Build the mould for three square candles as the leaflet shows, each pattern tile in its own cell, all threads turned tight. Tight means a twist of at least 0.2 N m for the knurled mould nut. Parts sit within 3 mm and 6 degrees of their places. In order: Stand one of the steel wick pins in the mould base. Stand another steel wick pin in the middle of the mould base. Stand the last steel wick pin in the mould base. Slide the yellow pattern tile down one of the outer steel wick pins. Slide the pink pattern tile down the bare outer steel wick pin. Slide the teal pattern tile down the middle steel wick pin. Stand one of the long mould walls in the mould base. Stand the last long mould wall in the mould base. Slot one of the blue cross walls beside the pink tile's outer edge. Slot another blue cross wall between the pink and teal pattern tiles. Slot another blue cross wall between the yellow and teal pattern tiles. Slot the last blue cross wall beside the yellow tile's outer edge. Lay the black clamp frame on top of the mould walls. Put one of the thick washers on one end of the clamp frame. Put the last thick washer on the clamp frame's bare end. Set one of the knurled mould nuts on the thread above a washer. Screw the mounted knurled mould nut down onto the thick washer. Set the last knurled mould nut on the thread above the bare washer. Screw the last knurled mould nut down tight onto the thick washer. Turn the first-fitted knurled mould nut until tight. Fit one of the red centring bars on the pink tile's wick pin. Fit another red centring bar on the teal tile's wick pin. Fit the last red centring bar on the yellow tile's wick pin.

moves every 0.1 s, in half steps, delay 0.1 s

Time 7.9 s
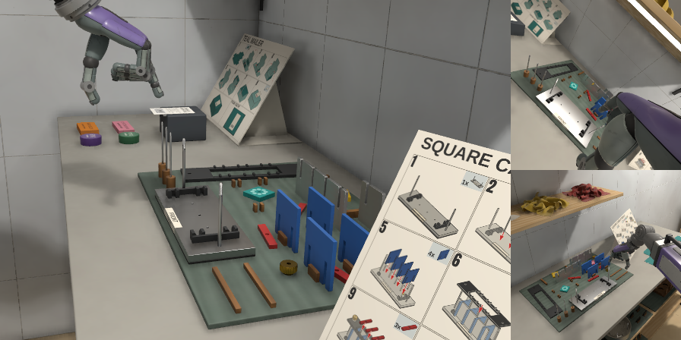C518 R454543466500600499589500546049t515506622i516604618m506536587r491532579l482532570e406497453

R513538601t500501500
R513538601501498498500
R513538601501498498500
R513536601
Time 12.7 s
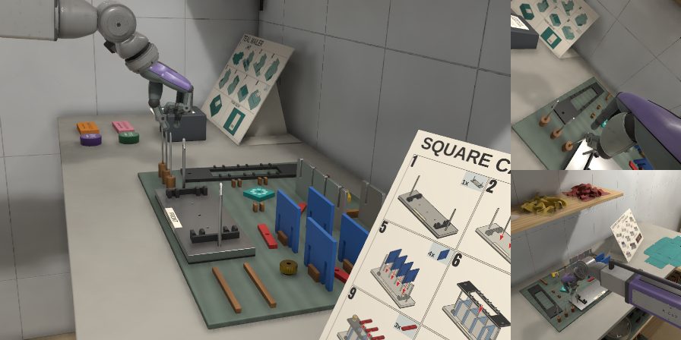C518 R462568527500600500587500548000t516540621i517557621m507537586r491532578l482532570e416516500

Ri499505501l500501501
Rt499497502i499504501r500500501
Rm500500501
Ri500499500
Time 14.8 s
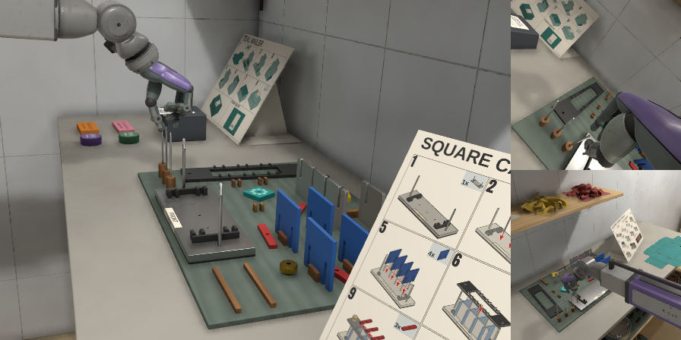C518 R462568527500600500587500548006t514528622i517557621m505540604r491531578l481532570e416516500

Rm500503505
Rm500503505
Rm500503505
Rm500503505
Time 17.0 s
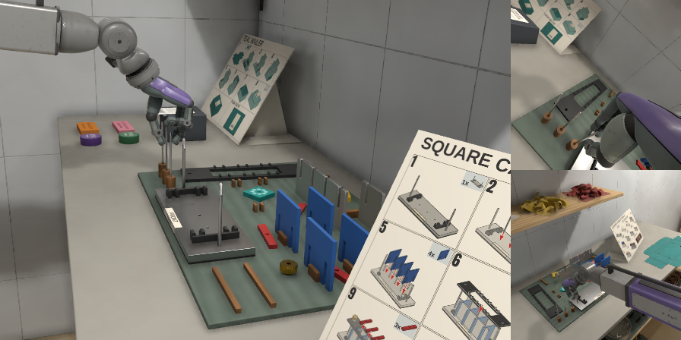C518 R461577527500600500588500548012t514528622i517557621m504553622r491531578l481532570e416523500

R495504495
R495502495
hold
hold
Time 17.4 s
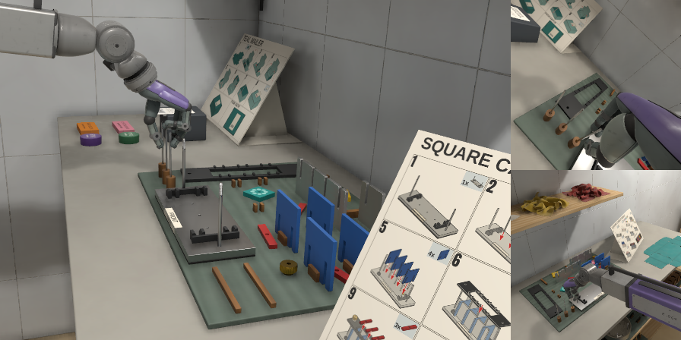C518 R461577526500600500588500548012t514528622i517557621m504553622r491531578l481532570e415524499

hold
Rt500502501
Rt502511497
hold
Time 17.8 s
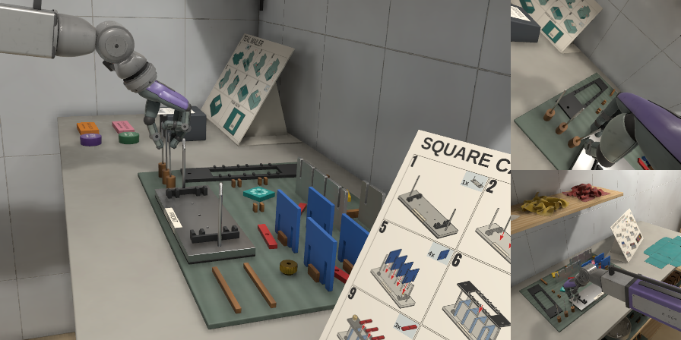C518 R461577526500600500588500548007t515534621i517557621m504553622r491531578l481532570e415524499

Rt502510497
Rt501508497
Rt501507498
Rt501507498
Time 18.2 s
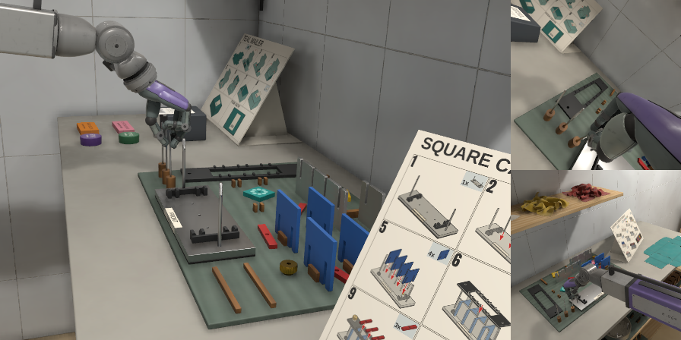C518 R461577526500600500588500548000t516543618i516557621m504553622r491531578l481532570e415524499

Rt501506498
hold
Rt500503499
Rm501499500
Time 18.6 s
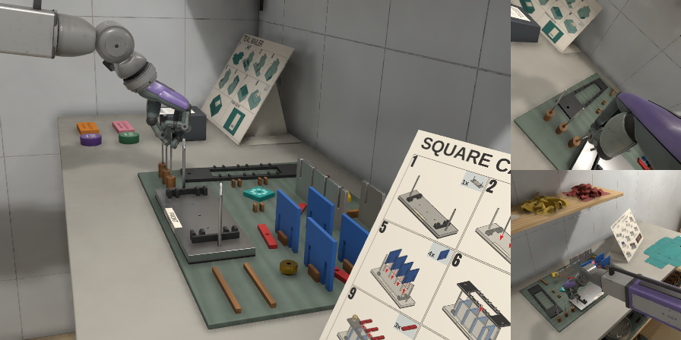C518 R461577526500600500588500548000t517545618i516558621m504554622r491531578l481532570e415524499

Rt499501500m501498499
Ri500498500
R501496498
R500492500
R498484499
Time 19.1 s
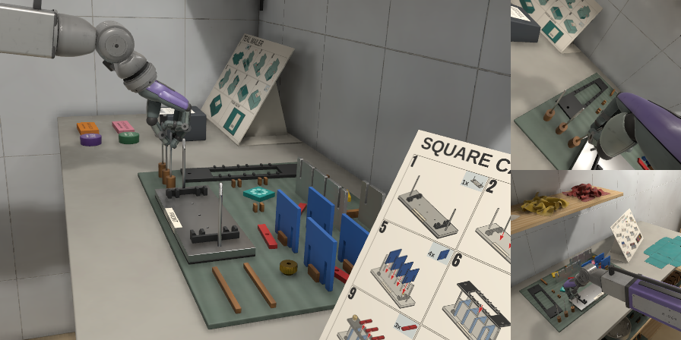C518 R461577526500600500588500548000t517544618i516557621m505554622r491531578l481532570e415523499

R499476498
R499468498
R501460498
R499448498
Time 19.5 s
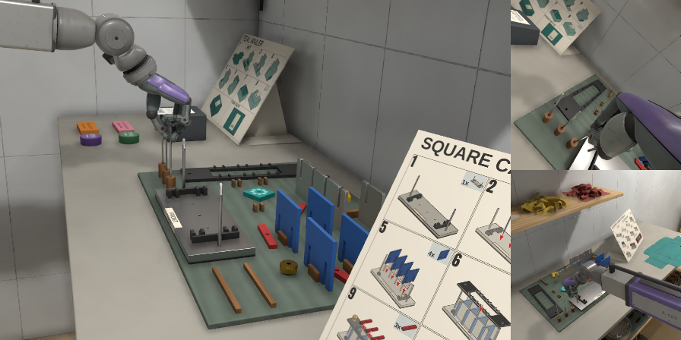C518 R461571526500600500588500548000t517544618i516557621m505554622r491531578l481532570e415519499

R499436498
R501424496
R506412491
R512408478
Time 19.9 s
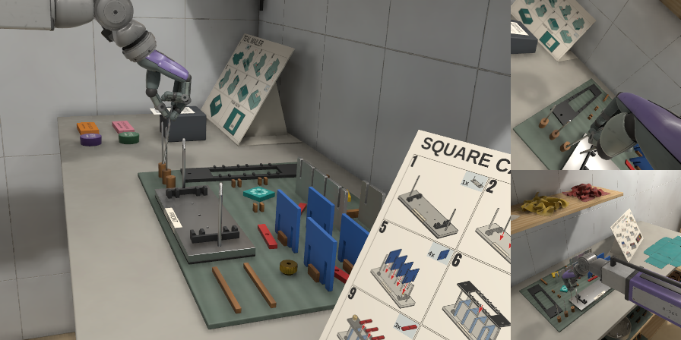C518 R461556525500600500588500548000t517544618i517557621m505553622r491531578l481532570e416506499

R519414466
R528432456
R537456445
R538496442
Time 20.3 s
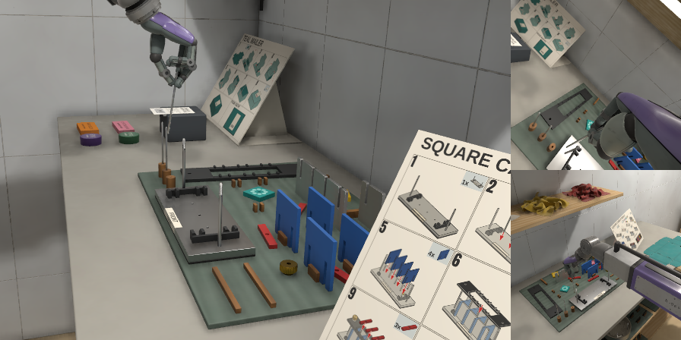C518 R467543517500600500588500548000t517544618i517557621m505553622r491531578l481532570e421495492

R535534443
R530568450
R525590459
R521594468
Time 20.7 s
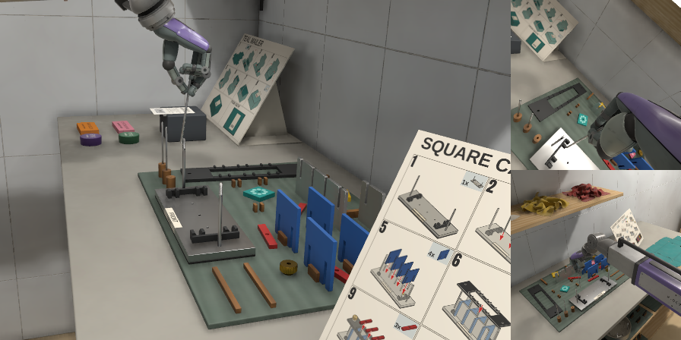C518 R473554507499600501588500548000t517544618i517557621m505553622r491531578l481532570e427505484

R515586475
R509566480
R505542487
R502522494
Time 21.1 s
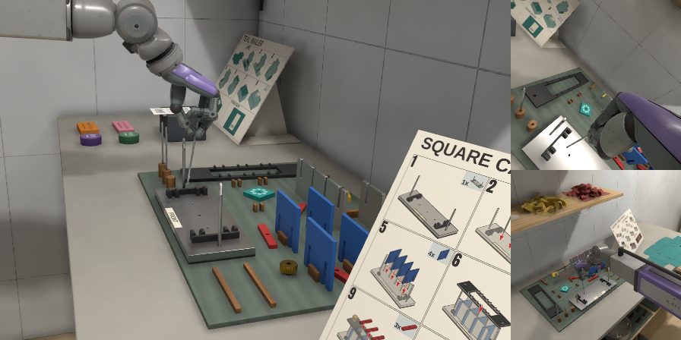C518 R476568503500600501588500548000t517544618i517557621m505553622r491531578l481532570e429517481

hold
hold
hold
hold
hold
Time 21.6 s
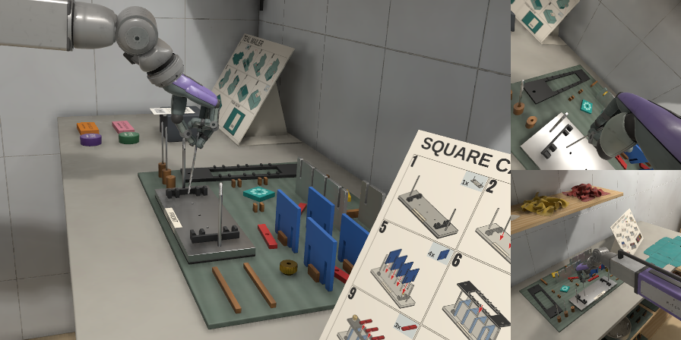C518 R476570503500600500588500548000t517544618i517557621m505553622r491531578l481532570e429518481

R497500497499500496500
R495502495499500489500
R493504494500500485500
R492504492500500485500
R492504492498500485500
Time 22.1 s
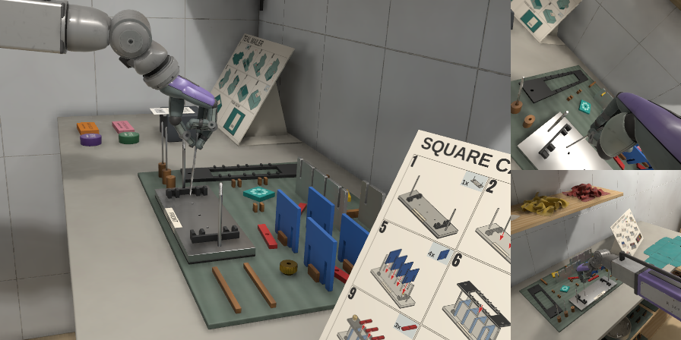C518 R476571502507600500588494548000t517544618i517557621m505553622r491531578l481532570e424520480

R493502494499500487500
R497500497
hold
hold
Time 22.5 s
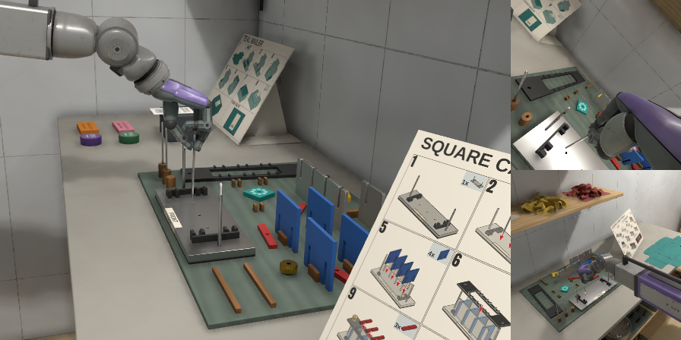C518 R475571501513599499587488548000t517544618i517557621m505553622r491531578l481532570e421522479

hold
hold
R499504489
R501508480
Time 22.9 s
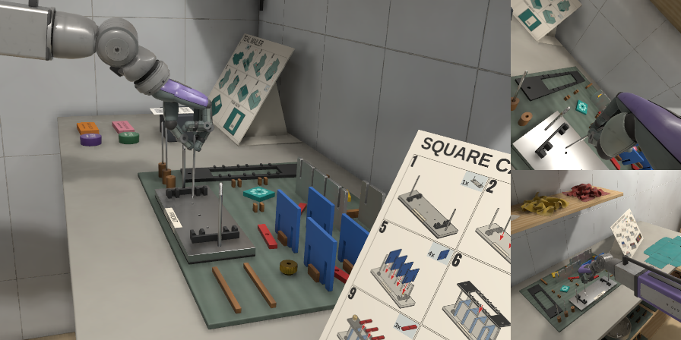C518 R475572501513599499587489548000t517544618i517557621m505553622r491531578l481532570e421522479

R501508482
R500506492
R499506498
R498506499498500499500
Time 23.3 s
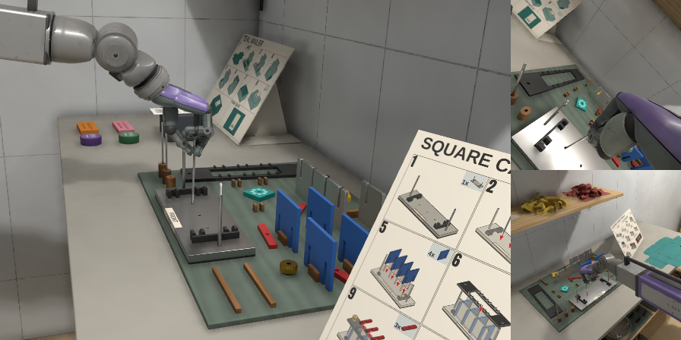C518 R475574499513599499587489548000t517544618i517557621m505553622r491531578l481532570e422523477

R498508499
R500510500
hold
hold
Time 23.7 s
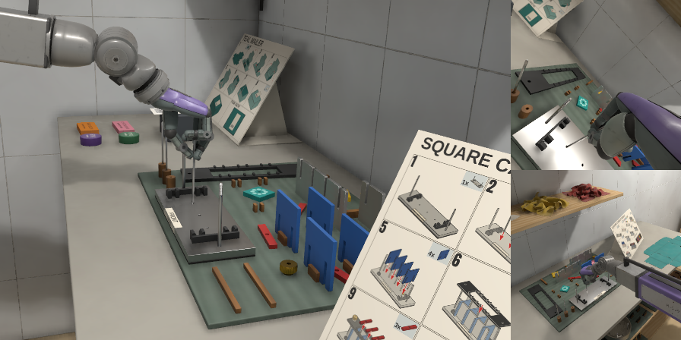C518 R475575499514599499587489548000t517544618i517557621m505553622r491531578l481532570e422525478

R499496498
R498494499
R500494506
R503496513
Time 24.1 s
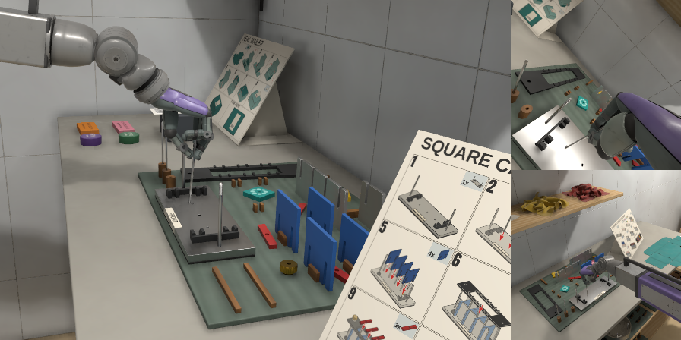C518 R475575499514599499587489548000t517544618i517557621m505553622r491531578l481532570e422524478

R503498511
hold
hold
hold
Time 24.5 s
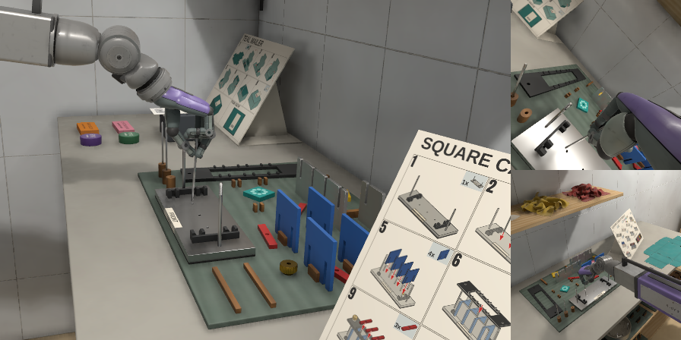C518 R476575501514599499587489548000t517544618i517557621m505553622r491531578l481532570e422524479

hold
R498496499
R500494500
R500492500
R500492500
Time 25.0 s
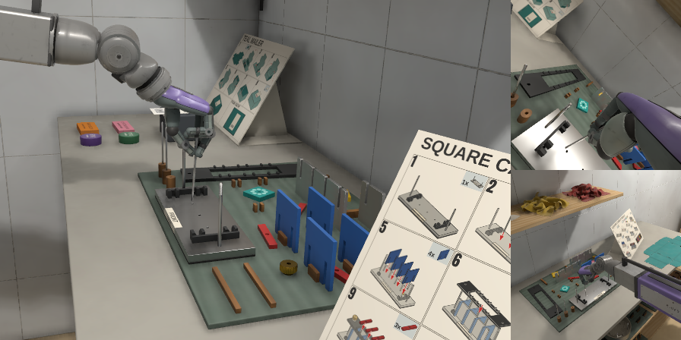C518 R476574501514599499587489548000t517544618i517557621m505553622r491531578l481532570e422524479

hold
hold
hold
hold
hold
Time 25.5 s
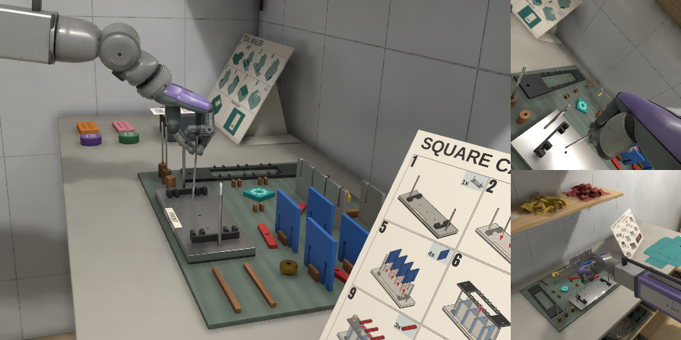C518 R476573501514599499587489548000t517544618i517557621m505553622r491531578l481532570e422523480

R492502490500500492500
R488506484499500487500
R487506486499500489500
R494504492
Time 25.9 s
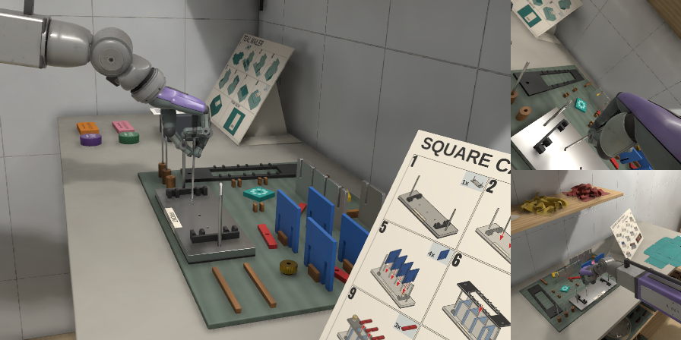C518 R474574499520598498586484548000t517544618i517557621m505553622r491531578l481532570e418526478

R499504498
R501506498
R500508500
R499510498
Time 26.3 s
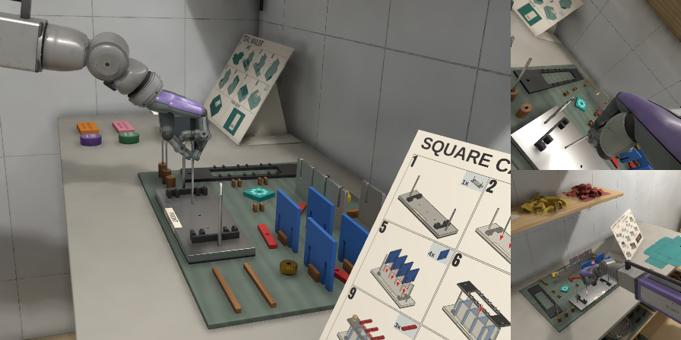C518 R475576499520598498586484548000t517544618i517557621m505553622r491531578l481532570e418527478

hold
hold
R500494500
R499492502
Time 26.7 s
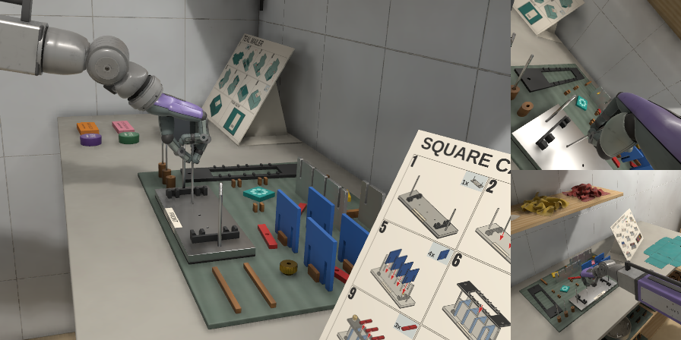C518 R474577499520598498586484548000t517544618i517557621m505553622r491531578l481532570e418527478

R502494507
R503496513
hold
R499498504
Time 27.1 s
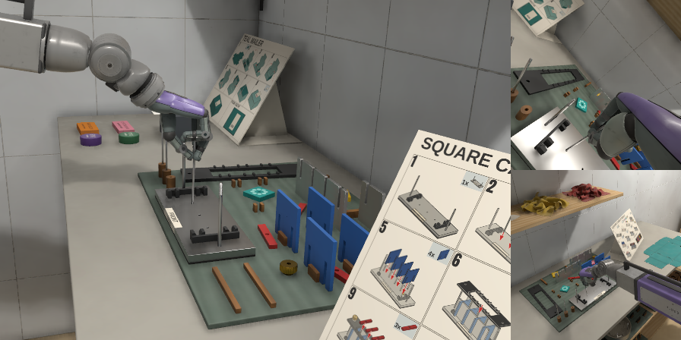C518 R475576501520598498586484548000t517544618i517557621m505553622r491531578l481532570e419527479

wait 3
R500496500
R500494500
R500492500
R498492499
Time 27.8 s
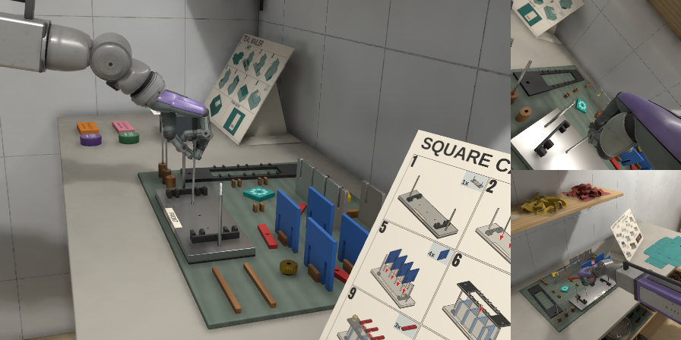C518 R475575501520598498586484548000t517544618i517557621m505553622r491531578l481532570e419526480

hold
hold
hold
hold
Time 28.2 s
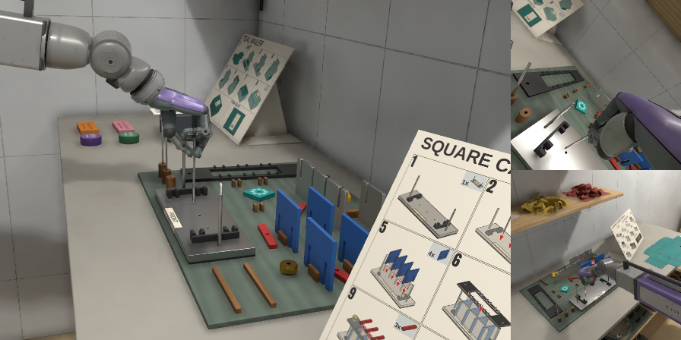C518 R475575501520598498586484548000t517544618i517557621m505553622r491531578l481532570e419526480

hold
R499502489502500492500
R496506483501500488500
R496506484501500490500
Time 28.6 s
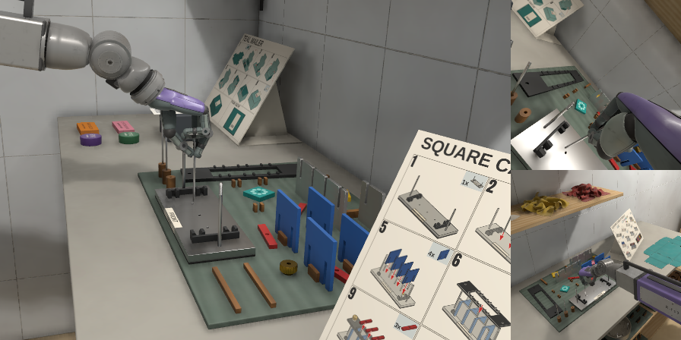C518 R475575500523597499586481548000t517544618i517557621m505553622r491531578l481532570e417528478

R498504493
R501506498
R501508498
R501510498
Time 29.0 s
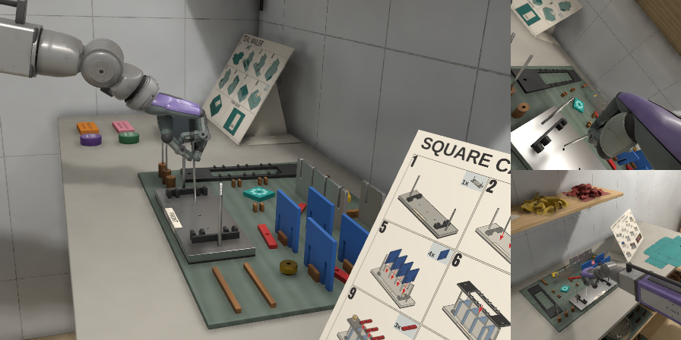C518 R475576499526597498585478548000t517545618i517557621m505553622r491531578l481532570e416529477

R498510499
hold
hold
R501498498
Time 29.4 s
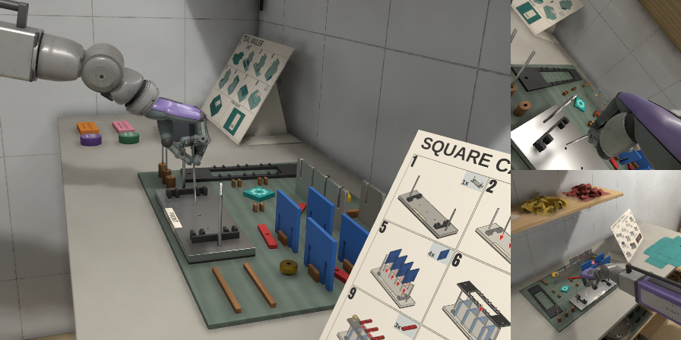C518 R475578499526597498585478548000t517545618i517557621m505553622r491531578l481532570e416530478

R500494500
R502494507
R503496513
R503498511
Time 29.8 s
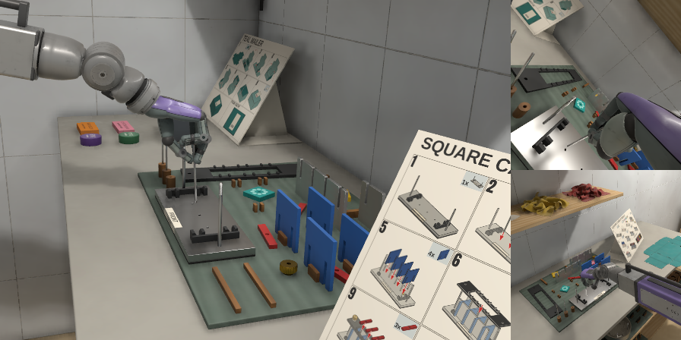C518 R475577500526597498585478548000t517544618i517557621m505553622r491531578l481532570e417530479

hold
hold
hold
hold
R498496499
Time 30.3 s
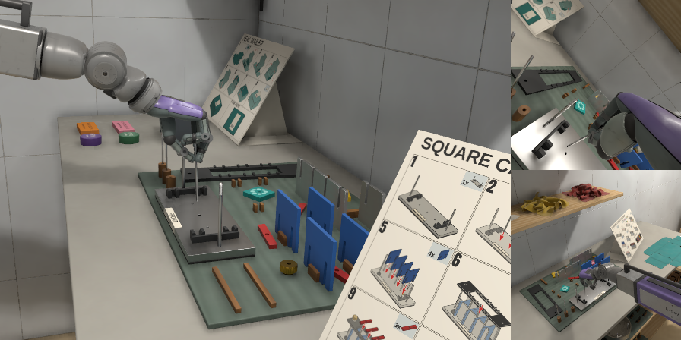C518 R476577501526597498585478548000t517544618i517557621m505553622r491531578l481532570e417530479

R498494499
R500492500
R500492500
hold
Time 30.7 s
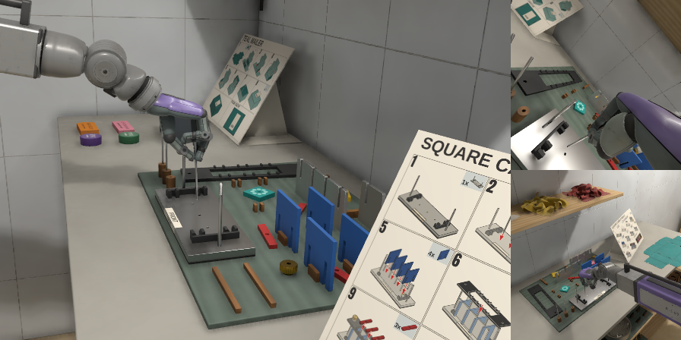C518 R476576501526597498585478548000t517544618i517557621m505553622r491531578l481532570e417529479

hold
hold
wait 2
R490502489
R484504481
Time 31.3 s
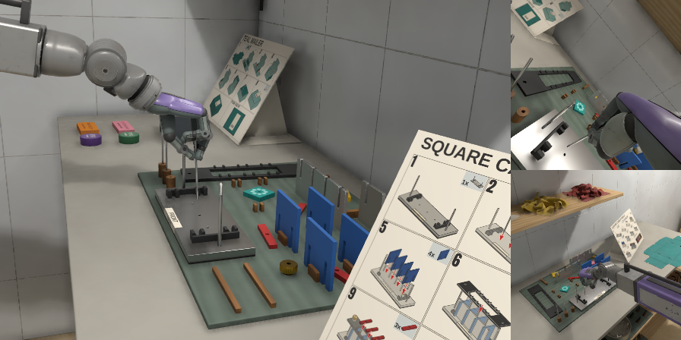C518 R475576501526597498585478548000t517544618i517557621m505553622r491531578l481532570e416529479

R486506482
R494504492
R499506498
R500506500
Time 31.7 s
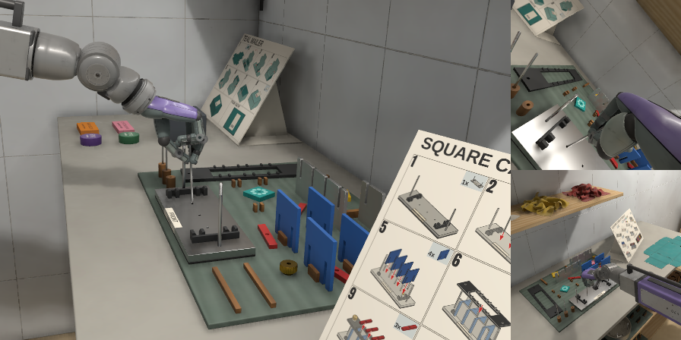C518 R473578499526597498585478548000t517544618i517557621m505553622r491531578l481532570e415530477

R498508499
R498508499
R499506498
hold
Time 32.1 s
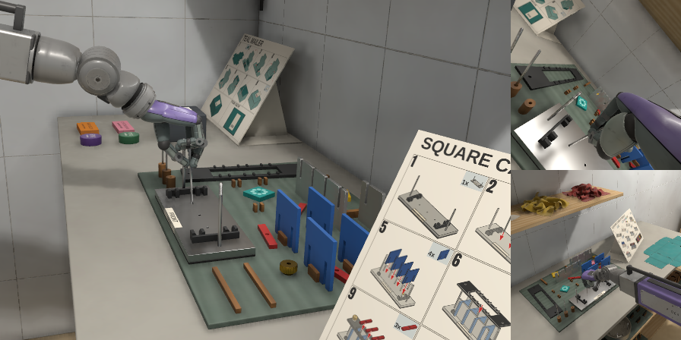C518 R473580499526597498585478548000t517544618i517557621m505553622r491531578l481532570e415531477

R501496498
R500492500
R502492507
R503494513
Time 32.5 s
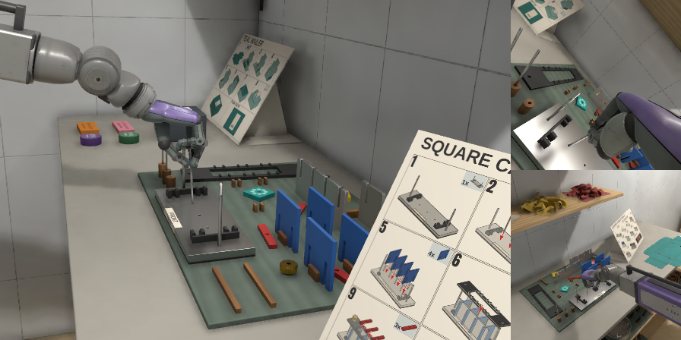C518 R474579499526597498585478548000t517544618i517557621m505553622r491531578l481532570e415531478

R503498511
hold
hold
R498498499
hold
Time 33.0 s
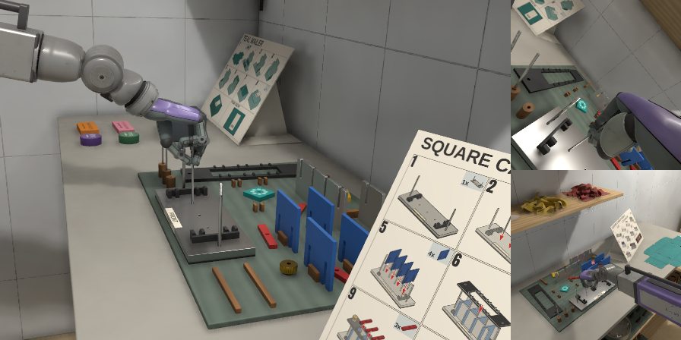C518 R474579501526597498585478548000t517544618i517557621m505553622r491531578l481532570e415531479

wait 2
R499502496
R498504493
R498506493
R498506493
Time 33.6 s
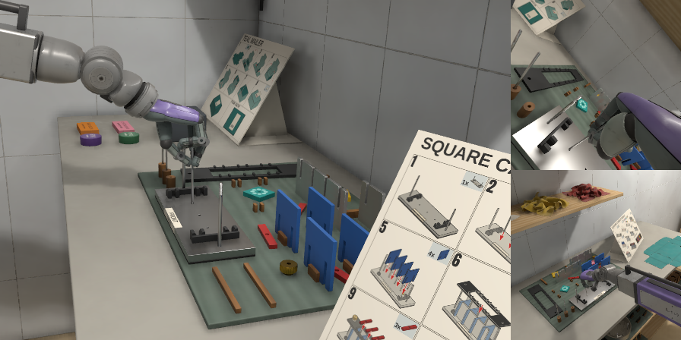C518 R474579500526597498585478548000t517544618i517557621m505553622r491531578l481532570e415532478

R498506493
R497506495
hold
R499500498
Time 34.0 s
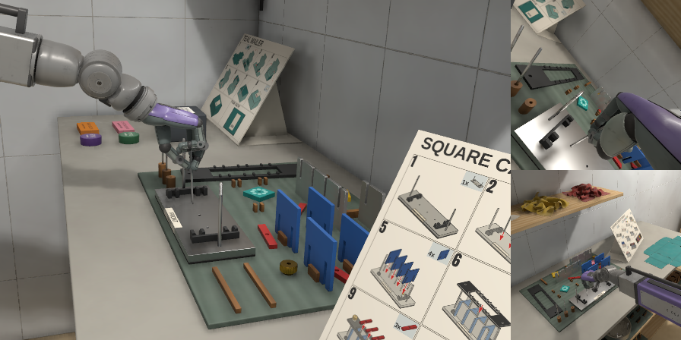C518 R474581499526597498585478548000t517545618i517557621m505553622r491531578l481532570e415533478

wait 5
R500500500
hold
hold
R498500499
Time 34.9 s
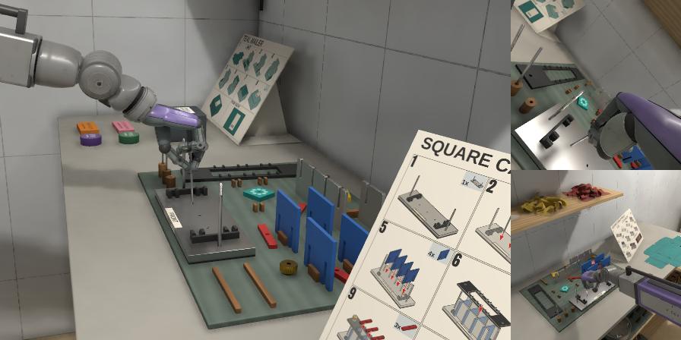C518 R474581499526597498585478548000t517545618i517557621m505553622r491531578l481532570e415533478

hold
hold
Rt499493502m499500500
Rt500492502
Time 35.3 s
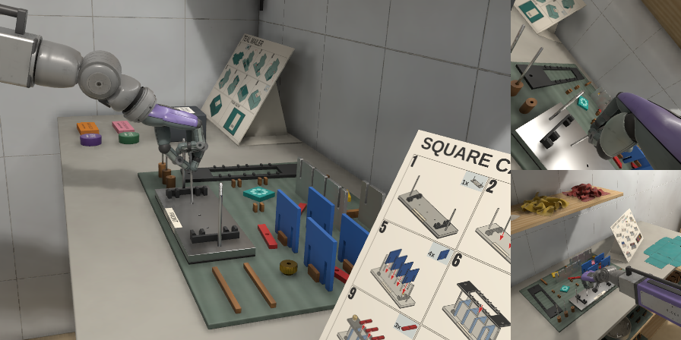C518 R474581499526597498585478548000t516542619i517557621m504553622r491531578l481532570e415533478

Rt500492502m499500501
Rt500492502i500501500
Rt498492502
Rt498492501m501500499
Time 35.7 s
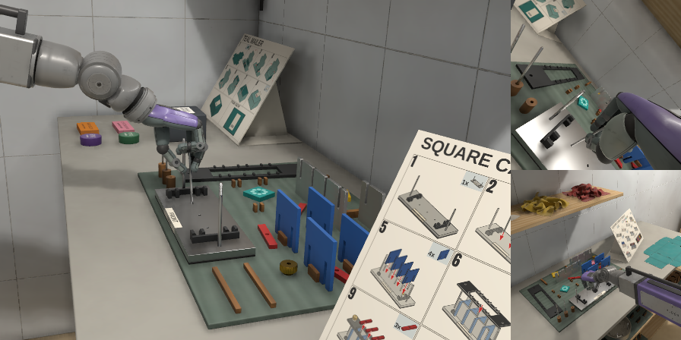C518 R474581499526597498585478548007t516533621i517557621m504553623r491531578l481532570e415533478

Rt498493501m501500500
Rm500500499
Rt499498501
hold
Rt500501500
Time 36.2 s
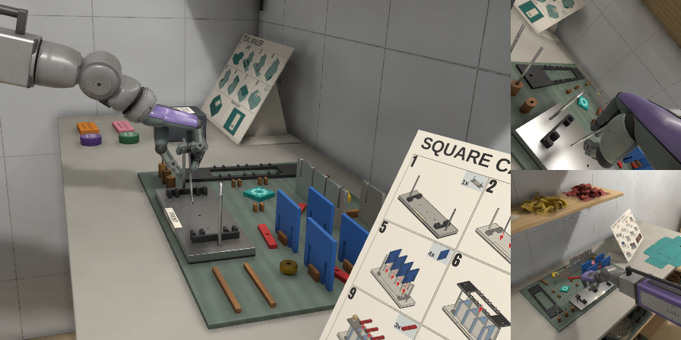C518 R474581499526597498585478548013t514527622i517557621m504554622r491531578l481532570e415533478

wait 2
R500496500
R502490501
R504474501
R502462501
R500458500
